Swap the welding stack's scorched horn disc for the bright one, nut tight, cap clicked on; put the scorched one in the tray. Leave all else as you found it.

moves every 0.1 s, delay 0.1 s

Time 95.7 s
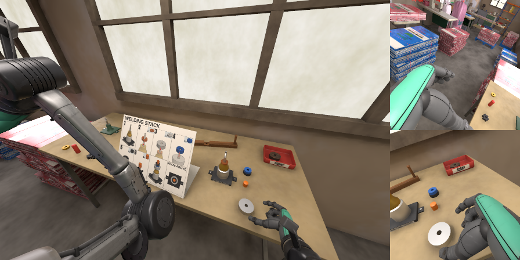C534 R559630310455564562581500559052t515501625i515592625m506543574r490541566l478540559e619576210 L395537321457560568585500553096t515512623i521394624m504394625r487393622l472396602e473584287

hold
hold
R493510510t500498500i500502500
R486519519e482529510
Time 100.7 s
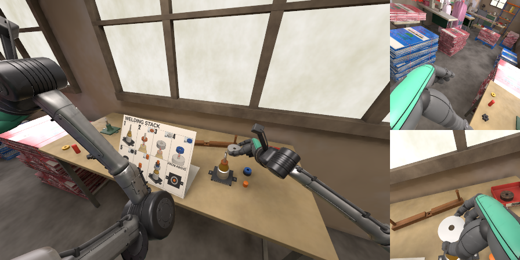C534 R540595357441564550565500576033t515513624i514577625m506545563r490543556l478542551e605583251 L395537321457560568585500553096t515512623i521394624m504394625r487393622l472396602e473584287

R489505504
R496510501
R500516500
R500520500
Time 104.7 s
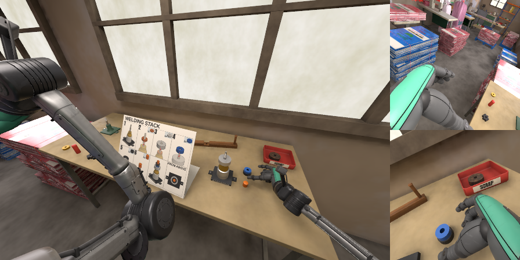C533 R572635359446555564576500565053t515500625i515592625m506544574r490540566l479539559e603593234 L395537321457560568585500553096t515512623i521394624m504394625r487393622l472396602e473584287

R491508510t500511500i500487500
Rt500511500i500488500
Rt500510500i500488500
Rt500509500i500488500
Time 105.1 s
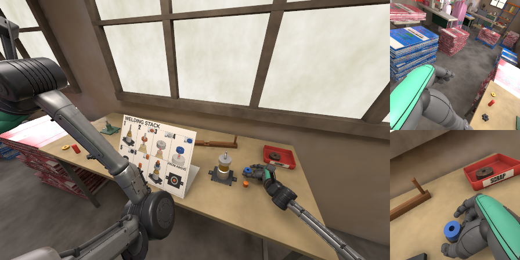C533 R569637362446554564576501565033t515513625i515577625m506544574r490540566l479539559e600595236 L395537321457560568585500553096t515512623i521394624m504394625r487393622l472396602e473584287

Rt500509500i500488500
Rt500509500i500488500
Rt501504500i501493500
Rt501504499i501495499
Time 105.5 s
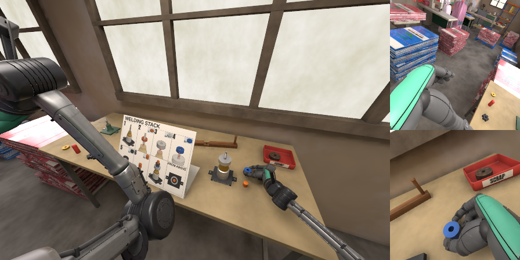C533 R570637362446555564576501565021t514520625i515567626m506544574r490540566l479539559e601595236 L395537321457560568585500553096t515512623i521394624m504394625r487393622l472396602e473584287

R500500500t501510498i502491497m500500497r500500497l500500498
R500498500t501514497i502488496
R500486500500499500500m500500497r500500497l501500497
R499471499t501516497i501485496m500500497r500500497e516485502
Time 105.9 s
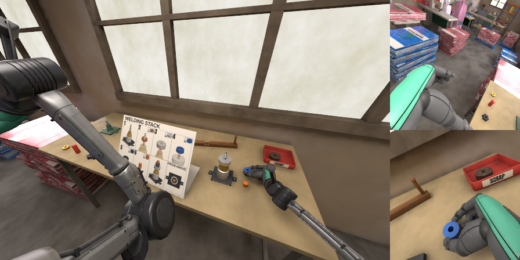C533 R570636362445555564576501565020t515520625i516566626m507544571r490540563l479539557e601594236 L395537321457560568585500553096t515512623i521394624m504394625r487393622l472396602e473584287

R497456498500498500500m500500497l501501498
R493449497500497500500m500500497r500500497l500500498
R488446495500496500500
R483446492500496500500m500500497r500501497l500500498e516479503
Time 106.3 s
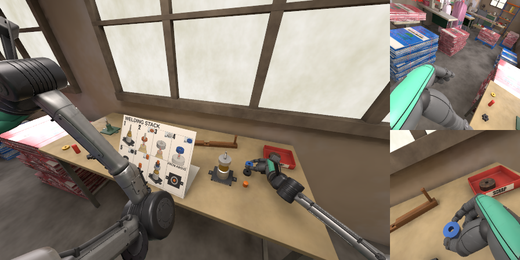C533 R567617361444554562574500567020t515520625i515566626m507544568r490540560l479540555e609586237 L395537321457560568585500553096t515512623i521394624m504394625r487393622l472396602e473584287

R477450489500496500500e513482504
R471456487500495500500m500500497r500501497l500501498
R469467487500495500500
R470475488500495500500m500501498r500501498l500501498
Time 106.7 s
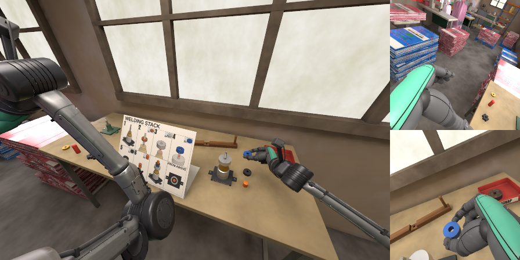C533 R556599356440555559570500571020t515520625i515566626m507544565r490541557l478540552e613581239 L395537321457560568585500553096t515512623i521394624m504394625r487393622l472396602e473584287

R474485489500494500500
R480491491500494500500
R489497495500496500500
hold
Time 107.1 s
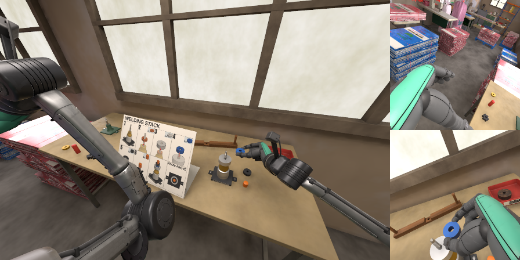C533 R548595353437555555565500576020t515520625i515566626m507545563r490542556l478541551e612581240 L395537321457560568585500553096t515512623i521394624m504394625r487393622l472396602e473584287

hold
hold
R487500507
R474501513e482511521
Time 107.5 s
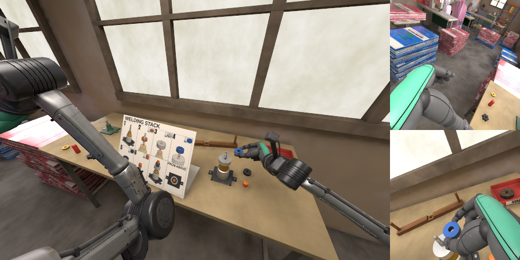C533 R547595354436555554565500576020t515520625i515566626m507545563r490542556l478541551e611582241 L395537321457560568585500553096t515512623i521394624m504394625r487393622l472396602e473584287

R469502515
R475503513500500500500
R485506507
R495508502
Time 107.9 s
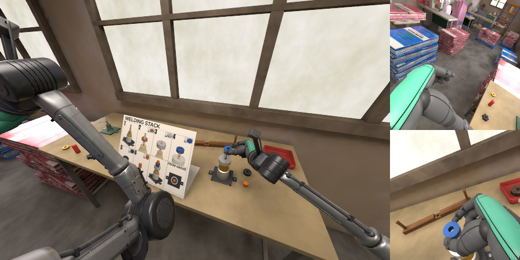C534 R537597359436555554565500576020t515520625i515566626m507545563r490542556l478541551e604586248 L395537321457560568585500553096t515512623i521394624m504394625r487393622l472396602e473584287

R500511499
R501513499
R500518500
R500521500
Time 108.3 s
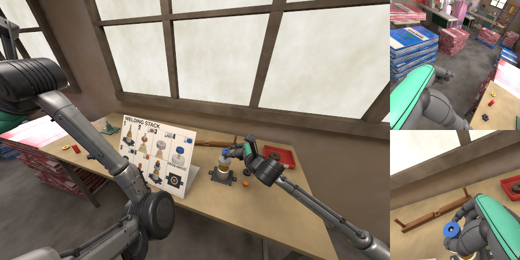C533 R537603359436555554565500576020t515520625i515566626m507545563r490542556l478541551e603588247 L395537321457560568585500553096t515512623i521394624m504394625r487393622l472396602e473584287

R500522500
R500517500e498504497
R500510500e499501499
R500504500
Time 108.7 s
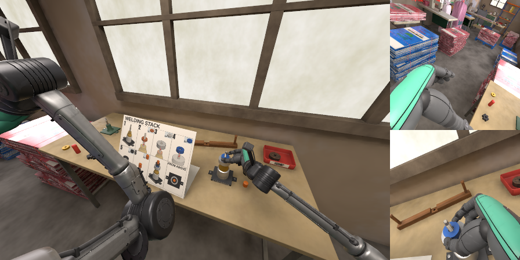C533 R537609359436554554565500576020t515520625i515566626m507545563r490542556l478541551e602590246 L395537321457560568585500553096t515512623i521394624m504394625r487393622l472396602e473584287

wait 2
R500501500t500511498i502488497m500500499r500501500l500501500
Rt500504499i501496499m500500499l500501500
Rt500499500i500501500m500500501r500499500l500499500
R501500499t500499500i500501500m500500501r500499500l500499500
R508492493t500498500i500502500
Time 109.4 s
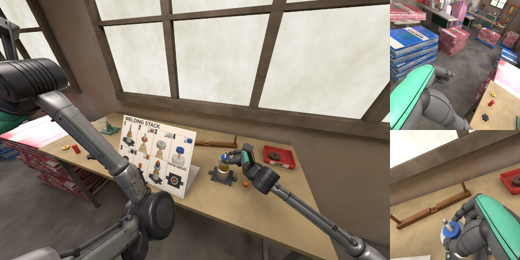C533 R537610359436554554565500576023t515518625i515567626m507545564r490542556l478541551e602590246 L395537321457560568585500553096t515512623i521394624m504394625r487393622l472396602e473585287

R515484488499499499500t500498500i500502500
R520480488495495494500t500495500i500507500m500500501r500500501l501500501
R519484493491491488500t500491500i500513500m500499505r500498503l501498503
R520491501488488483500t500487500i500517500m500498507r500499506l501499505
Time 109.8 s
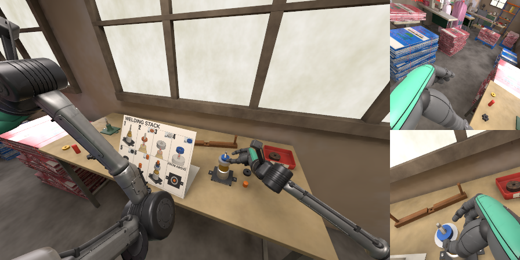C533 R544603354438565545559500581034t515512625i515577626m507544567r490540558l478540553e609582244 L395537321457560568585500553096t515512623i521394624m504394625r487393622l472396602e473584287

R522499507487486480500t500484500i500518500m499499507r500499504
R526505512487485478500t500483499i500517499m499500505r500500503l500500502
R528509513488485478500t500483498i500517498m500501504r500500502l500500502
R528513514490485478500t500489499m500500502
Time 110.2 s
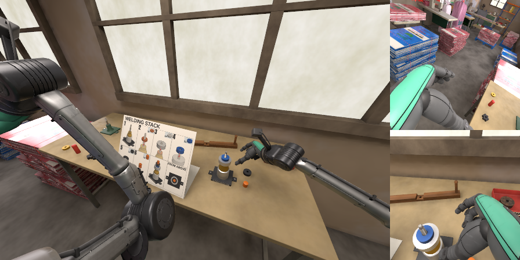C533 R554606357452584524544500590061t515494624i515597625m506544573r490540562l478539556e612572252 L395537321457560568585500553096t515512623i521394624m504394625r487393622l472396602e473584287

R528518514491486477500t500496499i500506499r500500502
R525524514492486476500t500501500r500500502l500500502
R521528513493486476500t500502501r500500502e489493520
R514529510495487479500r500500502
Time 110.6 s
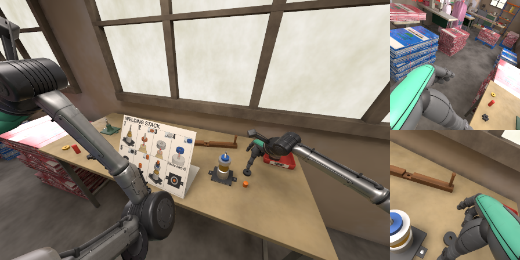C533 R565616362478597505525500597068t515490623i515603624m506543574r490540565l478539559e609568260 L395537321457560568585500553096t515512623i521394624m504394625r487393622l472396602e473584287

R509527506497489482500l501500501
R505523503498492486500
R503517502499494489500
R501509501
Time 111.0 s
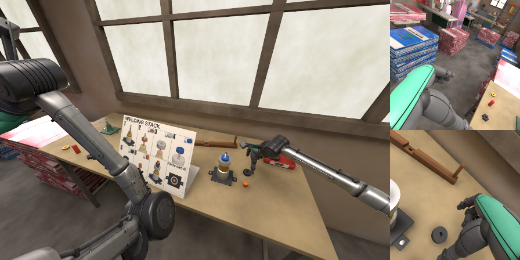C533 R568626364499600500512500599068t515490624i515603624m506543574r490540566l479539559e605569264 L395537321457560568585500553096t515512623i521394624m504394625r487393622l472396602e473585287

R500504500500499497500
hold
hold
hold
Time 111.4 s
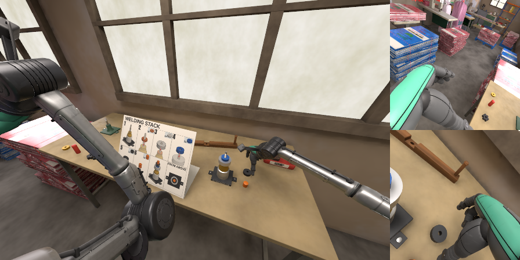C533 R568626364500600500512500599068t515490624i515603624m506543574r490540566l479539559e605569264 L395537321457560568585500553096t515512623i521394624m504394625r487393622l472396602e473584287

hold
R499510499t500504501i500496501
R499520499t500509501i500489501
R499527499t500513501i500485501
R499526500t500511500i500487500
R499523499t500509499i500488500
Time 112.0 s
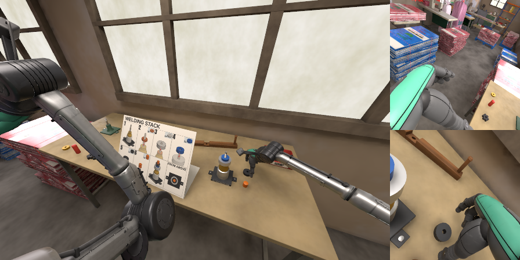C533 R568634363500600500512500599051t515501625i515590625m506543574r490540566l479539559e603573264 L395537321457560568585500553096t515512623i521394624m504394625r487393622l472396602e473585287

R500517499t500509499i500488500
R500509499t500511500i500488500
Rt500512500i500488500
Rt500511500i500488500
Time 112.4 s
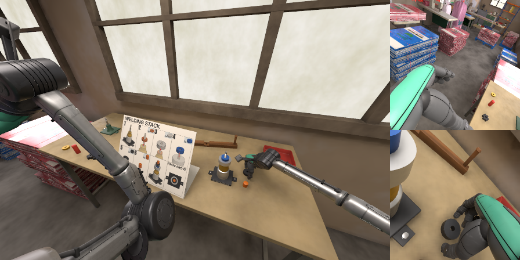C533 R568640363500600500512500599032t515513624i515576625m506543574r490540566l479539559e602574264 L395537321457560568585500553096t515512623i521394624m504394625r487393622l472396602e473584287

Rt500509500i500488500m500500501
Rt500509500i501487500
R500497500500499500500t500504499i501493498m500501500
R499486500500496500500t501512497i502487495m500500497r500500497l500500497
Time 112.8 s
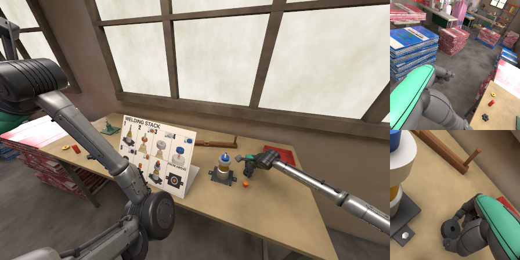C533 R568640363500600500512500599021t515519625i515568627m506543574r490540566l479539559e602574264 L395537321457560568585500553096t515512623i521394624m504394625r487393622l472396602e473585287

R497471500500491500500t502520495i503481493e510485500
R494455500500483500500i503483494m500500497
R491449499499476500500t502522495i503480494m500500497r500500497l501500498
R486448499499472500500m500500497l501501498
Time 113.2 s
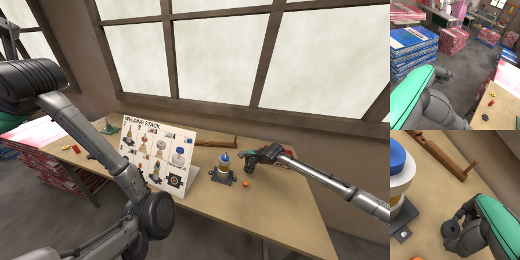C533 R566628363501600500496500600021t515519624i516566625m506544571r491540563l479539557e606567264 L395537321457560568585500553096t515512623i521394624m504394625r487393622l472396602e473584287

R481451500500471501500m500500497r500500497l501501498
R477457500500471501500m500500497r500500497l500500498
R474462500500471500500
R471468500499470500500m500500497r499501497l500500498
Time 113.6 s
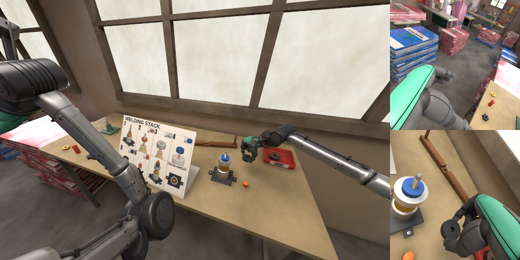C533 R559609363500600500458500591021t515519624i515567625m506544567r491540559l479540554e606562267 L395537321457560568585500553096t515512623i521394624m504394625r487393622l472396602e473585287

R470472501499470500500
R470477501500471500500
R470481500500471500500m500501498r500501499l500501499
R472485500500471500500
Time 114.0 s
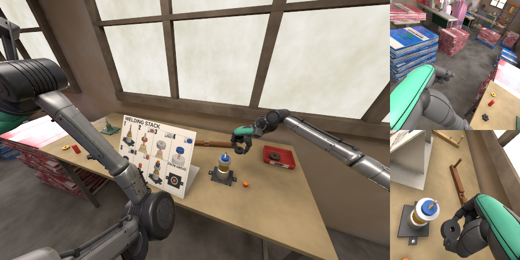C533 R547599364501600500425500566021t515519624i515567625m506544565r490541557l479540552e598559274 L395537321457560568585500553096t515512623i521394624m504394625r487393622l472396602e473585287

R474488500500471500500
R478491500500471500500r500501499l500501499
R481494500500472500500
R487496500500475500500
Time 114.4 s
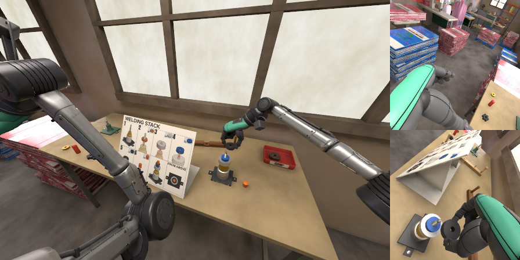C533 R536595364500600500404500527021t515519624i515567625m506545563r490542556l478542551e587557282 L395537321457560568585500553096t515512623i521394624m504394625r487393622l472396602e473585287

R491498500500478500500
R495499500500483500500
R496500500500488500500
R498499500500493499500
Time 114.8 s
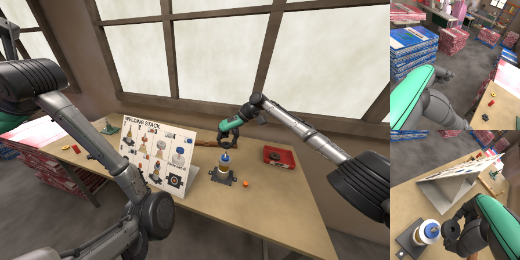C533 R533595364500600500400500503021t515519624i515567625m506545563r490542556l478542551e578554287 L395537321457560568585500553096t515512623i521394624m504394625r487393622l472396602e473585287

hold
hold
hold
R502504490e516505494
